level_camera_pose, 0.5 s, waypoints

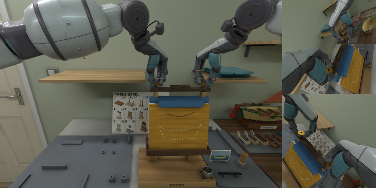R 261 133 516, 1 100 -1, -35 1 94, 19, tips 22 38 153, 34 76 154, 9 79 154. L 59 137 515, -1 100 3, -63 1 -78, 19, tips 22 -38 153, 35 -79 155, 9 -77 154. Base. Head 0 20. Camera 1389, 0 34 94, 100 0 0
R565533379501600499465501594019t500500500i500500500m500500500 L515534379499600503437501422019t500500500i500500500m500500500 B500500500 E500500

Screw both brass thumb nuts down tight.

R565533379502600501551499586004t501519494i499493498m500489496 L515534379500600503400500500004t501481494i498512496m499509496 E499500
